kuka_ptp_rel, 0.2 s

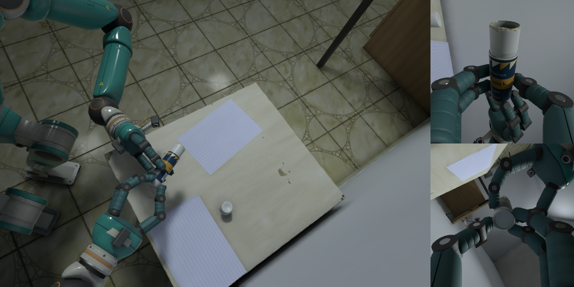R joints 56 54 -19 125 93 -30 -103, 517 -12 136, 29 95 -10, -86 31 41, 19, tips 0 -18 145, 12 21 147, -12 14 146. L joints 58 54 -54 131 -69 -46 -83, 523 28 130, 80 -54 25, -23 11 97, 22, tips 0 20 145, 12 -19 146, -12 -20 146. Torso joints 122. Camera 596 -146 697, 4 42 -91, 97 21 14

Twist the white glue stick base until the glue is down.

R: PTP_REL {A1 -1.72, A2 1.43, A3 2.05, A4 0.84, A5 0.75, A6 -0.85, A7 -10.68}
R: GRIP(20.6)
R: SET_thumb({thumb_x 0.0, thumb_y -10.2, thumb_z 3.0})
R: SET_index({index_x 0.0, index_y 11.3, index_z 3.1})
R: SET_middle({middle_x 0.0, middle_y 5.0, middle_z 1.0})
L: PTP_REL {A1 -0.02, A2 2.65, A3 0.83, A4 -0.69, A5 -1.39, A6 1.84, A7 1.72}
L: GRIP(7.0)
